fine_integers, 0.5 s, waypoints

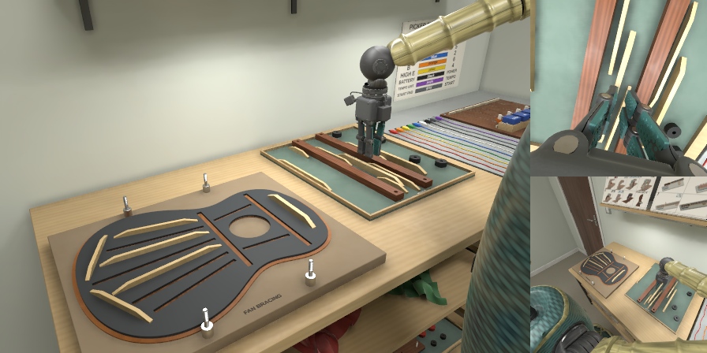R 627 -351 69, 0 0 -100, -18 -98 0, 15. Base. Camera 63 554 501, 66 -60 -45, -68 -73 -2
62666,-35076,6927,31283,-2884,-24,1536,0,0,0

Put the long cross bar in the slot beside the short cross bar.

62819,-34168,3422,31288,-2886,-22,1537,-6,3,1
